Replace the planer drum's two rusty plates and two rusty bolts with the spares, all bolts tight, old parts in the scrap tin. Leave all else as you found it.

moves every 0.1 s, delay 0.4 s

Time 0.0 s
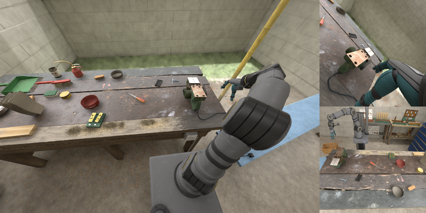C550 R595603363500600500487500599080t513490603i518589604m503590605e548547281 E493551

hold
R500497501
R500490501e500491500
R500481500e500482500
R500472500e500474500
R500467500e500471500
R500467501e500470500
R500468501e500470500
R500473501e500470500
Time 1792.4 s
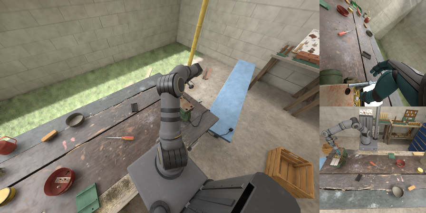C551 R525636393500600501402500519053t513506604i520571605m506572605e510566329 E462552

R498500501500549500500e482475471
R498499502500571500500
R497499501500581501500
R499499501500585501500e472469447
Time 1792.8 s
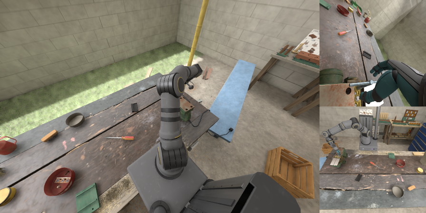C551 R526636393500600500402500519053t513506604i520571605m506572605e510566329 E462552

R499500500500586501500
R500501500500585500500e449496466
R500501502501583499500
R501498504502581498500
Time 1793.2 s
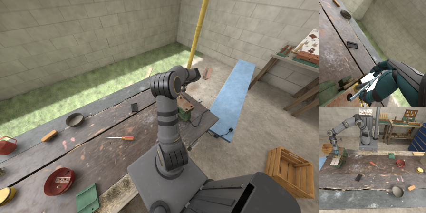C551 R525636394501600500428501570053t513506604i520571605m506572605e504558320 E462552

R500494506503580497500
R500492506504580497500
R499494505503582497500e442605528
R501497503501584497500e476592539
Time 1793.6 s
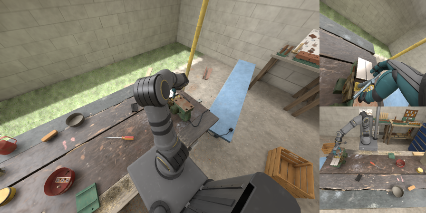C551 R525638393499600496509504600053t513506604i520571605m506572605e491554308 E462552

R502500501500586497500
R503502500499587497500
R504502498499587498500
R504501497498570498500e549516546
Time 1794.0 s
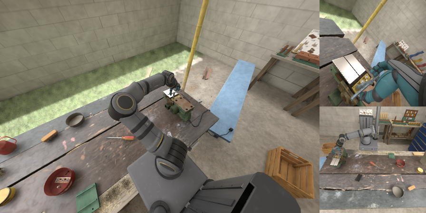C551 R526636395497600499579503561053t513506604i520571605m506572605e464579312 E462552

Re535510530
R501499498498504499500
R499498500499466500500
R498495501500438500500e457486459
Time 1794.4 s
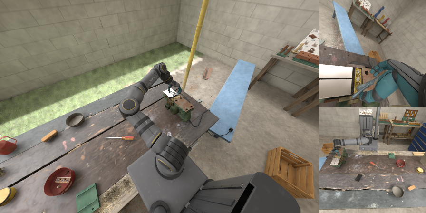C551 R526636395499600501597502477053t513506604i520571605m506572605e468597327 E462552

R497492500500423500500e456474449
R497489499500417499500e466458445
R498488498500415498500e486438447
R499489497500415498500e512417452
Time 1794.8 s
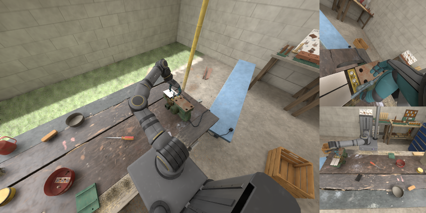C551 R526636395500600500589500453053t513506604i520571605m506572605e473599332 E462552

R500491496501416498500e546401459
R501494496501418498500
R501498496501419499500
R500498497501418499500e605438490
